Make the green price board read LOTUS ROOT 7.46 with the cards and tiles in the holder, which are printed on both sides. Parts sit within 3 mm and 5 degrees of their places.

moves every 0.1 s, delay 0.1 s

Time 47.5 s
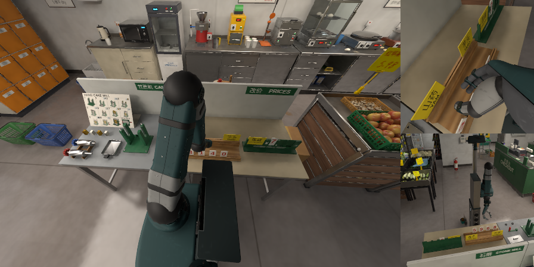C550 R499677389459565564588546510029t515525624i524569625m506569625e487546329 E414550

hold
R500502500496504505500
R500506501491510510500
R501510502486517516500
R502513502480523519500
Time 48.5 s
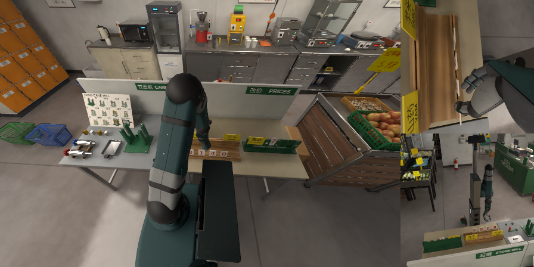C550 R500686390464578551550562440029t515525624i523569625m506569625e487551336 E414550

R499515506468530502500
R498518506468528498500
R499521505468525496500
R500524504475518495500
R500524502484510497500
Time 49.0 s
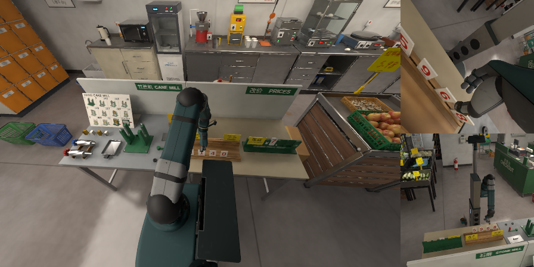C550 R500695391482597514503515401029t515525624i523569625m506569625e490574354 E414550

R500516500493504499500
hold
hold
hold
R500507500500500500500t500505500i500496500m500494500
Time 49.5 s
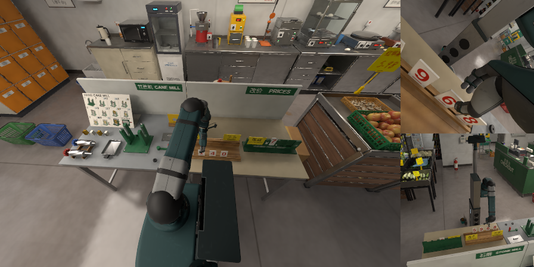C550 R500702391486599501494500400029t515525624i523569625m506569625e490586360 E414550

R500514500t500501500i500499500m500499499
R499516500t500506499i500498500m500497499
R499513500t500503500i500496500m500495500
R500507499i500491501m500496501
R500502500t500502501i500496501m500496501
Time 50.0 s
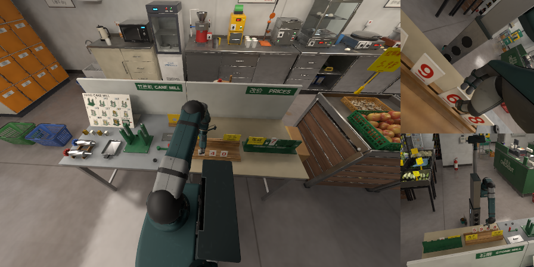C550 R500708391486599500494500400020t516530624i524566625m506565625e490590361 E414550

Rt500502501i500495500m500496500
R500500500t499503500
Rt500501499m500499499
Rt500507498i500495499m500497499
Rt500504500i500495500m500495500
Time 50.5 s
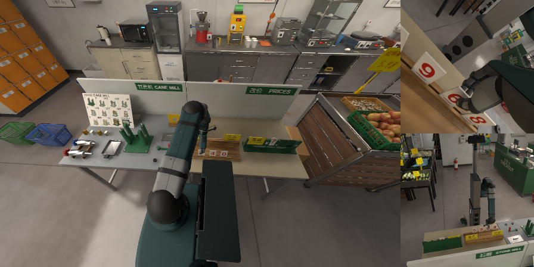C550 R500708391486599501494500400011t515533624i524558626m506559625e491591361 E414550

Rt500502501i500495500m500496501
Rt500501501i500496500m500496500
Rt500503500i500496500m500495500
Rt500501500i500499500m500499500
Rt501508497i499496498m500497498
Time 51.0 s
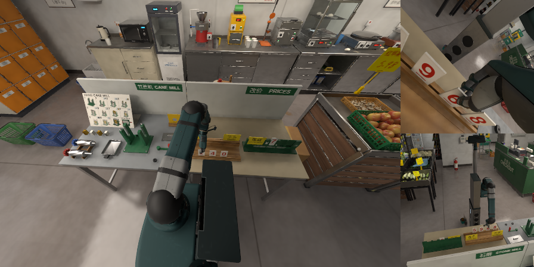C550 R500708391486599501494500400002t515536625i524553626m506553625e491591361 E414550

Rt501515494i498493496m499495496
Rt502518493i498491496m499493496
R500496500
R500485500501500500500
R499471500504500499500
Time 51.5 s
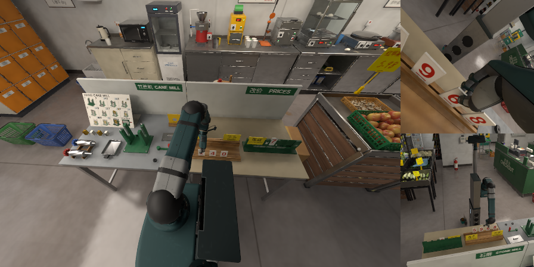C550 R500708391486599501494500400000t515538624i524552625m506553624e491590361 E414550

R499456498513500497500
R499449497522497497500
R501454499529488499500
R503465503532478500500
R505476508531471499500
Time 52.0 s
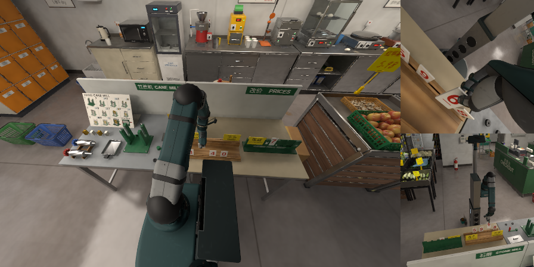C550 R500687392488595530502530405000t515538624i525552625m506553624e487562347 E414550

R506484510528467496500
R506487511526465492500
R505487512525465488500
R505487512524466484500
R505488512523467481500
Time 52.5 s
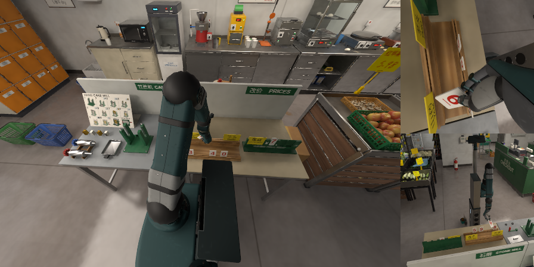C550 R502676398466573560554567449000t515538624i525552625m506553624e486547331 E414550

R505488511521470479500
R504489510517475479500
R502492508512483484500
R501496505507490491500
R501499502503496496500
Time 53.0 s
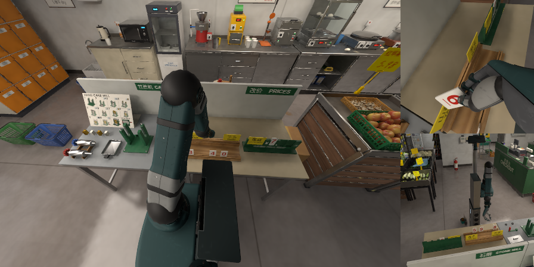C550 R504670404458565563587550506000t515538624i525552625m506553624e486545328 E414550

hold
Ri497491496
hold
hold
hold
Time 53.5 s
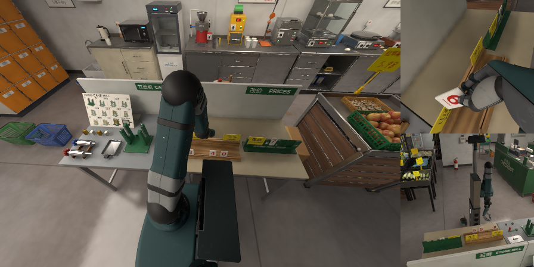C550 R504669404458565564588546510000t515538624i524552625m506553624e486545328 E414550

R499500501
hold
hold
hold
B498500500
B493500500
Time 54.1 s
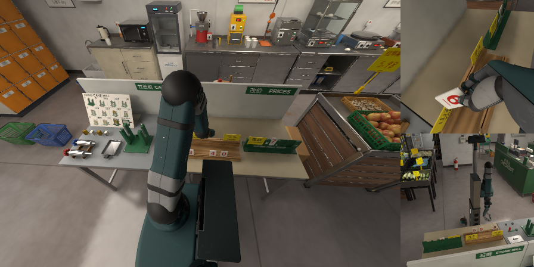C550 R504670404458565564588546510000t515538624i524552625m506553624e486545328 E414550

B486500501
B479500501
B472500500
B466500500
B460500500
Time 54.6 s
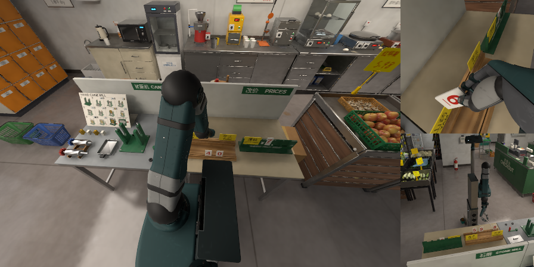C550 R504670404458565564588546510000t515538624i524552625m506553624e485545329 E414550

B454500500
B448500500
B443500500
B439500500
B436500501
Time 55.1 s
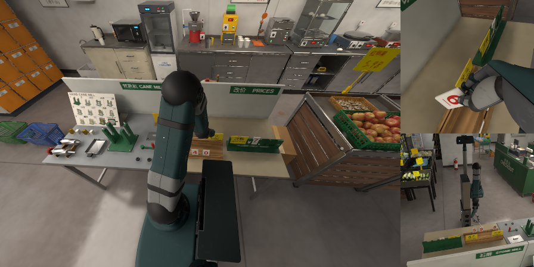C550 R504670404458565564588546510000t515538624i524552625m506553624e483545329 E414550

B433500501
B430500501
B428500500
B426500500
B426500500
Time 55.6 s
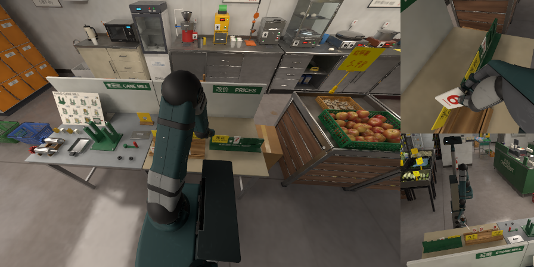C550 R504670404458565564588546510000t515538624i524552625m506553624e482545329 E414550

B426500501
B427500501
B428500501
B430500501
B432500500
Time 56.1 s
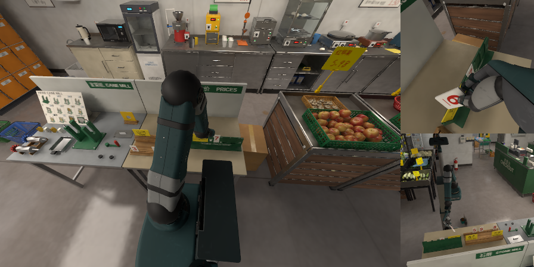C550 R503670404458565564588546510000t515538624i524552625m506553624e482545329 E414550

B436500500
B440500500
B444500501
B449500501
Ri497490496 B454500500
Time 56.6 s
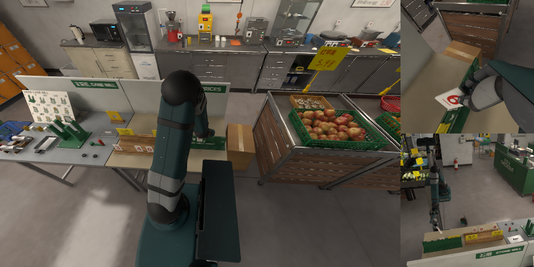C550 R503670404458565564588546510000t515538624i524552625m506553624e483545329 E414550

B459500500
B466500500
B473500500
B479500500
B486500500
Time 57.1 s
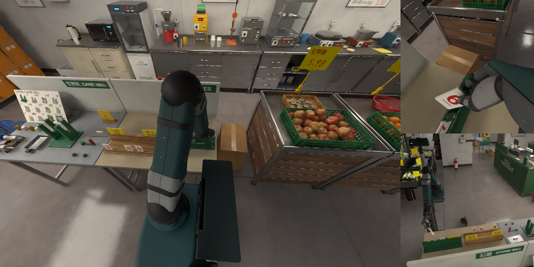C550 R503670404458565564588546510000t515538624i524551625m506553624e485545329 E414550

B493500500
hold
hold
hold
hold
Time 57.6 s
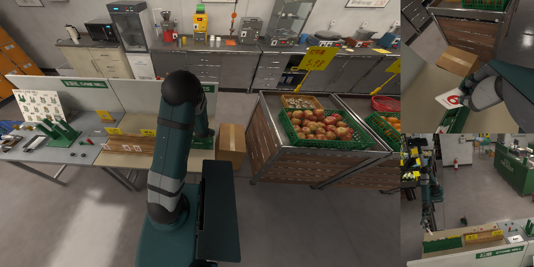C550 R504670404458565564588546510000t515538624i524551625m506553624e486545328 E414550

R501499503499494496500
R501499507497487490500
R502499511496479484500
R502498514495472479500
R502497516494469477500
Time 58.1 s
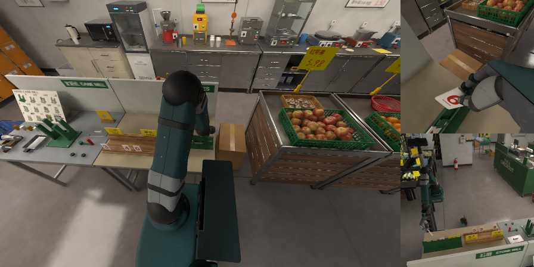C550 R504669407457575551590531530000t515538624i524551625m506553624e487546329 E414550

R501498516493468476500
R500498516493467476500
R500498516494467476500
R500499516494467476500
R499500515494467475500
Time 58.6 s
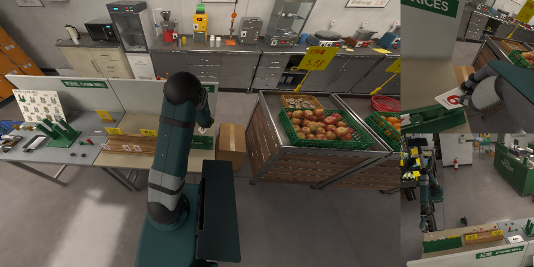C550 R506669415476595518565502576000t515538624i524551625m506553624e487548332 E414550

R498504512495468476500
R497509509495469477500
R497512505495475481500
R498511502496482487500
R498508499498491493500
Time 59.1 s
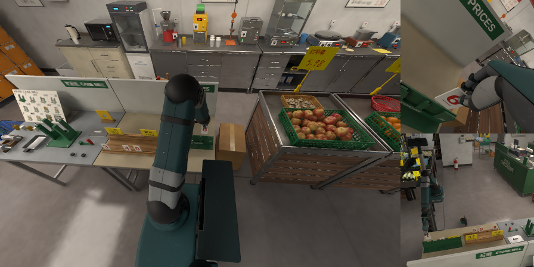C550 R506673419510599504516495599000t515538624i524551625m506553624e486551337 E414550

R499503500500497498500
Rt503516494i496489495
hold
R500501499
R500508499501501500500
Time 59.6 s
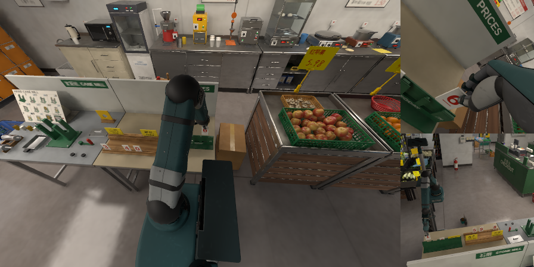C550 R506675419514599504511495599000t515538624i523552625m506553624e486552338 E414550

R501515500501501501500i498490495
R501516500
R500513500
R499517500501500500500
R499523500
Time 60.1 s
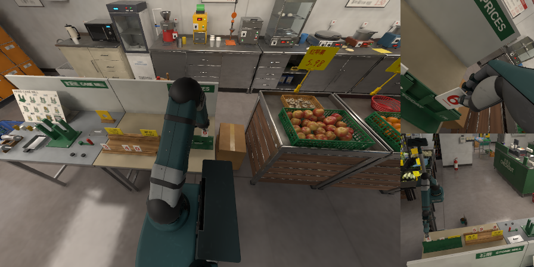C550 R506682419513599504512494599000t515538624i522552625m506553624e487556342 E414550

R500527500
R500527500
R499523500
R499517500
R500510500
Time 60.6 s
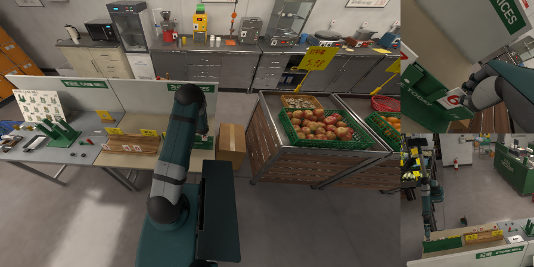C550 R506695419513599505512494599000t515538624i522552625m506553624e489565349 E414550

R500505500
hold
hold
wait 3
R500500499
hold
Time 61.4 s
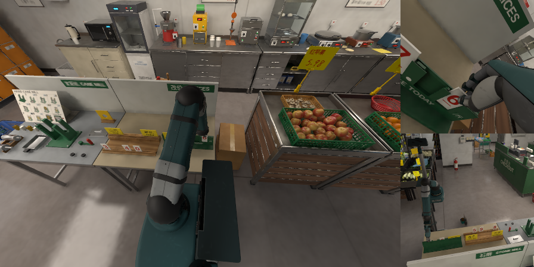C550 R506697419513599505512493599000t515538624i522552625m506553624e489567350 E414550

Rt502516494i499491496
hold
hold
R501499500t501508497i499495498m500497498
R500498500t500499500i499500500m500499500
R500498500t500498500i500502500m500502500
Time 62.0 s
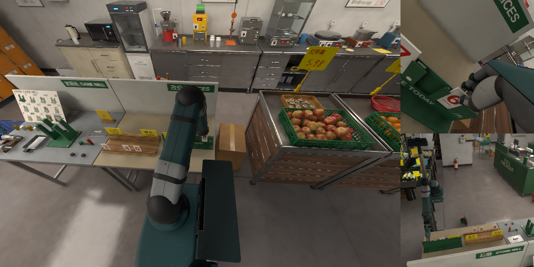C550 R506697419513599505512493599000t515538624i524552625m506553625e489567350 E414550

R500496500t500496500i500504500m500504500
R500485500t500490500i500513500m500513500
R497474499t500487500i500515500m500514500
R484469497501500502500t500492500
R468472495503500505500
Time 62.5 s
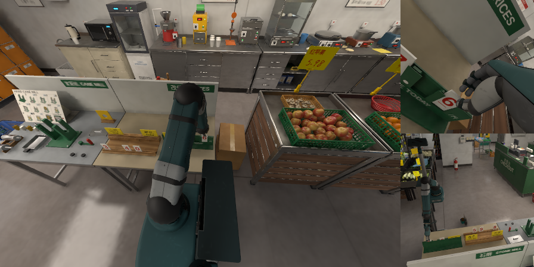C550 R506691419513599505512493599020t515528624i523563625m506564625e488563347 E414550

R454483494504500507500i500502501m500501501
R446494493504500509500
R441500493504500510500
R440500493505499511500
R440500492504499511500
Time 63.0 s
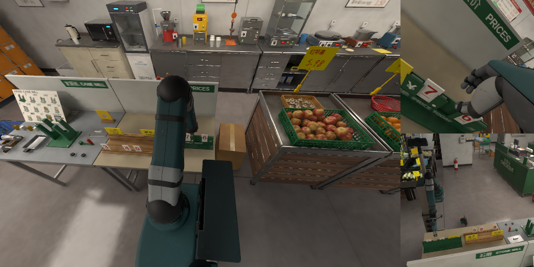C550 R482683416500599512513488598029t515525624i524569626m506568626e477555342 E414550

R441500492503498511500
R440501492503498511500
R440501492503498512500
R439501493502498512500
R440500493502497512500
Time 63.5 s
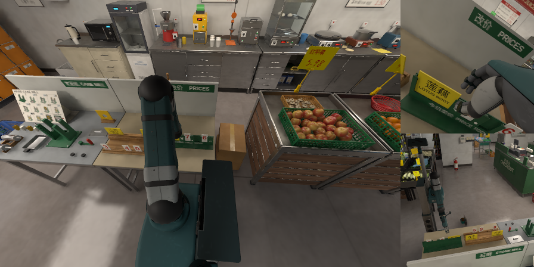C550 R450683412480596518513484598028t515525624i523569626m506568626e464555343 E414550

R440501492501497512500
R440502492500497512500
R441504493500498512500
R442506493500498512500
R443509492499498512500
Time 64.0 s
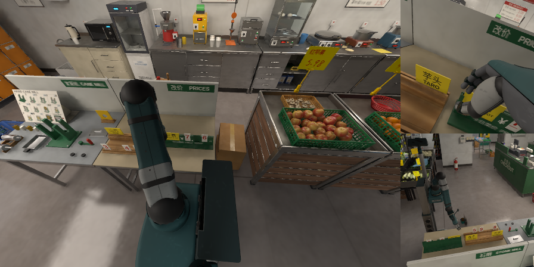C550 R419684408459590518512486598028t515525624i523569626m506568626e449559343 E414550

R444511492499498512500
R446513493498498512500
R447515494498498511500
R447516494497498511500
R448516493497499511500
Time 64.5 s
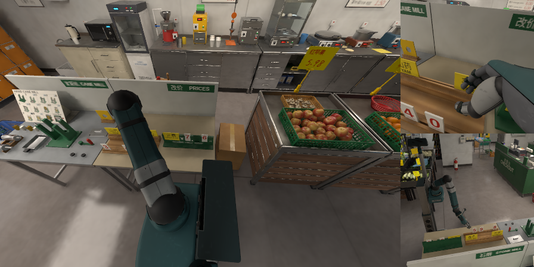C550 R389690405441579514511491599028t515525624i523569626m506568626e434569344 E414550

R449516493497499511500
R452515494497499510500
R463511495497499508500
R476507497498500505500
R489503499499500503500
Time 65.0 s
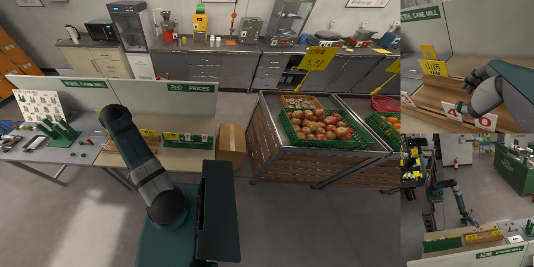C550 R364697401427568508510499600028t515525624i523569626m506568626e422582344 E414550

R497501499
hold
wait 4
R501500501
hold
hold
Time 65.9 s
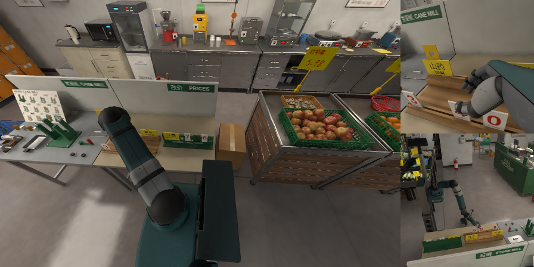C550 R361698401425566507510500600028t515525624i523569626m506568626e420584343 E414550

hold
R495508500t500510501i500494500m500494500
R491516500500499500500
R488521500500498500500t500506500i500493499m500494499
R489521501t500504500i500493500m500494500
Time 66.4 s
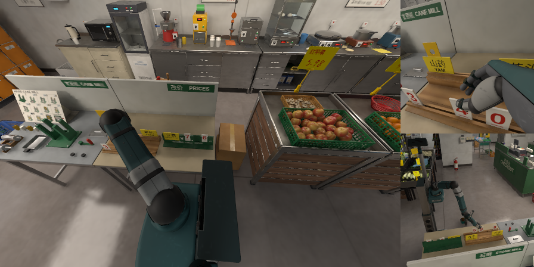C550 R358702401425566506509500600016t515533625i524564626m506563626e419587344 E414550

R492516501500499500500t501504498i500497499m500497499
R495510500t500502500i500497500m500497500
R497504500t501506498i500497499m500497499
Rt500498500i500501500m500501500
Rt500505498i500497499m500497499
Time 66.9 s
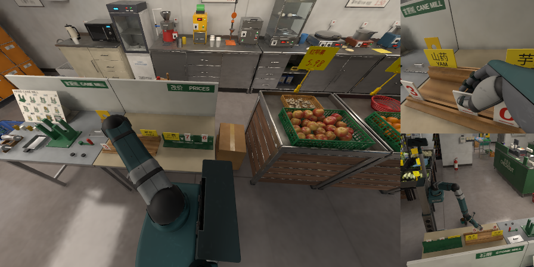C550 R355709402425566505507500600005t516538623i524558625m506558625e416595345 E414550

Rt499497501i500501500m500500501
hold
Rt500500502i500497501m500496501
Rt500503501i500497501m500495500
Rt500505500i500496500m500494499
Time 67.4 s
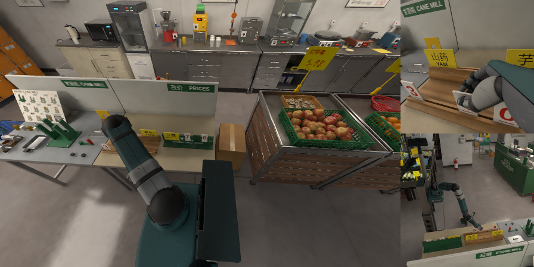C550 R355708402425566505507500600005t515536625i524557626m506556626e416595345 E414550

Rt500505500i500494500m500499500
Rt501507498i500497499m500497498
Rt502513495i499494497m499493496
Rt502519492i497491495m499490495
hold
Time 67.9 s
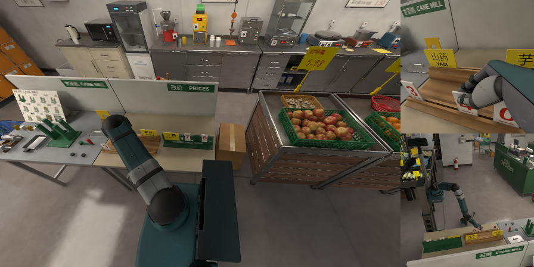C550 R355708402425566505507500600000t515539625i524553626m506554625e416595345 E414550

Rt502519493i498490496m499489496
Ri498490496m499489495
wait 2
R500488499500499499500
R500474499
R500459500
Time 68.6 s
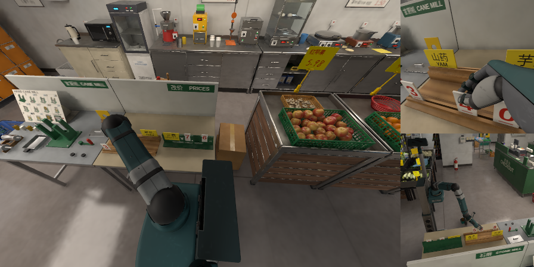C550 R355707401426567505507500600000t515539625i524553625m505553626e417593344 E414550

R500450501500500500500
R498445505
R494446511501500500500
R487459526501501500500
R480474542502501500500
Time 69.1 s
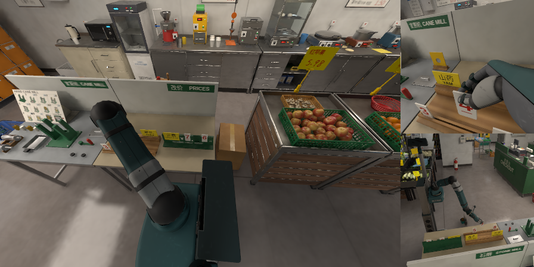C550 R354681404426567506507499600000t515539625i524553625m505553626e422573338 E414550

R477485550502501500500
R479489549502501500500
R485492539502501500500
R490495527
R496498514
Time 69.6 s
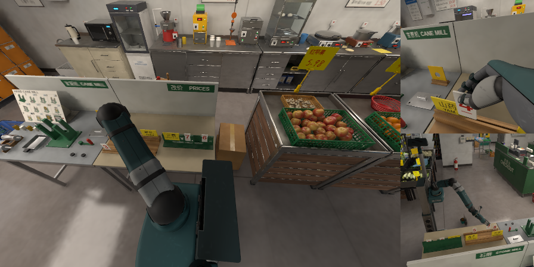C550 R343672426426567509509496600000t515539625i524553625m505553626e422580343 E414550

hold
hold
hold
hold
B496500500
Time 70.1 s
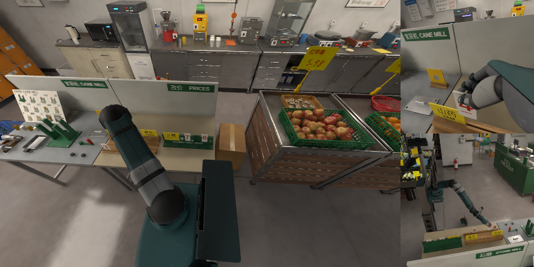C550 R342671430426567510509496599000t515539625i524553625m505553626e422582344 E414550

B490500500
B482500500
B475500500
B467500500
B461500500
